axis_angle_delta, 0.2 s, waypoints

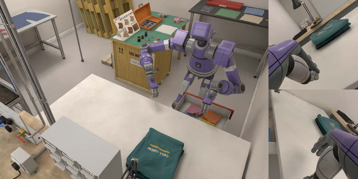R 506 -187 913, 9 11 -99, 64 75 14, 61, tips 14 9 124, 21 85 125, 4 85 125, -13 85 122. L 467 212 903, 37 0 -93, -93 1 -37, 0, tips 14 -43 124, 21 -52 126, 4 -51 125, -13 -51 122. Base. Camera 1622 373 2067, -62 -42 -67, -55 83 -2

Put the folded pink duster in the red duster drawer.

right position: 0.1 0.0 0.0; gripper: 6.2; thumb: 0.0 0.0 0.0; index: 0.0 0.0 0.0; middle: 0.0 0.0 0.0; ring: 0.0 0.0 0.0
left position: 0.1 0.0 0.0; thumb: 0.0 -0.4 -0.1; index: -0.1 0.3 -0.1; middle: 0.0 0.0 0.0; ring: 0.0 0.0 0.0
base: -1.4 -2.7 0.0
